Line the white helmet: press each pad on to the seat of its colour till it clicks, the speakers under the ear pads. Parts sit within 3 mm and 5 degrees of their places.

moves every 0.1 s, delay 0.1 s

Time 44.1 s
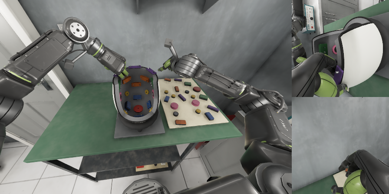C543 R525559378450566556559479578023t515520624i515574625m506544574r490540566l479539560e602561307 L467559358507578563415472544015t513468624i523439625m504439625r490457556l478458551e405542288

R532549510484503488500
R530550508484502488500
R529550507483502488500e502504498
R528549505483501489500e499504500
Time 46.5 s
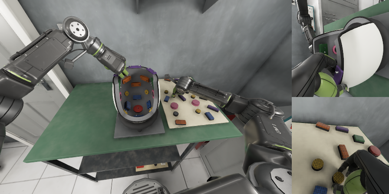C543 R551615385480596517559499581016t515524624i515568625m506544574r490540566l479539560e604570303 L467559358507578563415472544015t513469624i523439625m504439625r490457556l478458551e405542287

Rt501508498i501493498m500500499r500500499l500500499
Rt502525491i503474490m500500498r500500498l500500498
Rt505540480i507459477m500500497r500500497l500500497
Rt506543478i509457475
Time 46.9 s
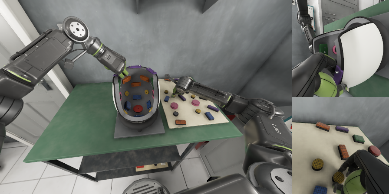C543 R551615385480596517559499581011t515528623i515565625m507544572r490540564l479539558e604570303 L467559358507578563415472544015t513468624i523439625m504439625r490457556l478458551e405542288

Rt506542479i509459477m500500497r500500497
Rt505538482i508462480m500500497r500500497l501501498
Rt503532487i506466485m500500497l501501498
R500495498t502526491i505472489m500500497r500500497l500501498
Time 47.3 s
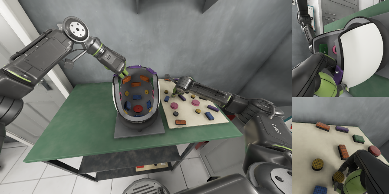C543 R551615385480596517559499581010t516529623i515565625m507544568r490540560l479540555e604570303 L467559358507578563415472544015t513469624i523439625m504439625r490457556l478458551e405542288

R500491498t502521493i504477492m500500497l500500498
R500487499t501515495i503482494m500500497r500501498l500500498
R499485499t501512497i502487496m500500497r500501498l500501498
R499488499t501508498i501490497m500501498
